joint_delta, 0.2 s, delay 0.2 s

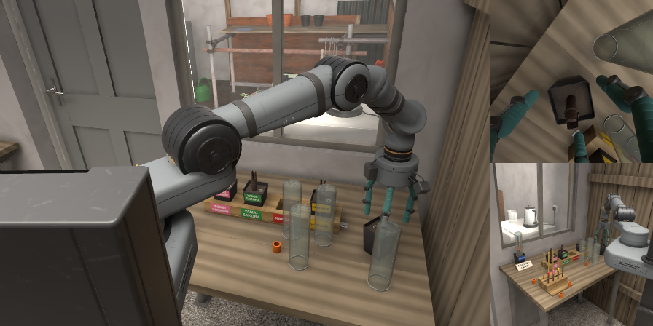R joints 49 8 74 55 -16 60 -142, 421 -532 113, 0 0 -100, -93 38 1, 100. Torso joints 884. Base. Camera -339 -234 723, 87 8 -48, 6 -100 -5

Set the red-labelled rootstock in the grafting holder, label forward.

R503497552470513468507478 B500500500
